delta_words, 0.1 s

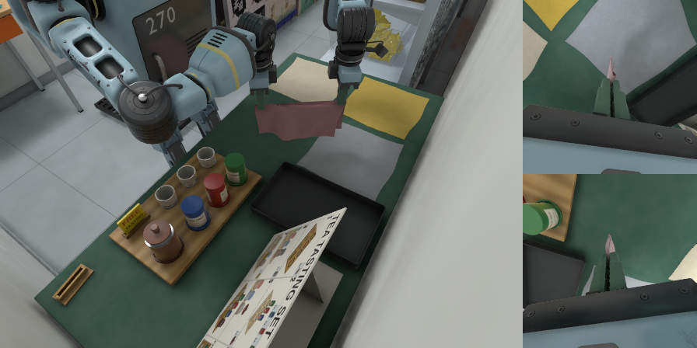R -25 553 688, 0 100 1, 0 -1 100, 3. L 198 551 693, 1 100 0, -1 0 -100, 2. Base. Camera 729, -3 78 62, 100 4 0

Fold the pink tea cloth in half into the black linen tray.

R right 3 up 1 away 1 cw 3 close 3 L right 5 up 1 near 11 cw 3 close 2 B500500500
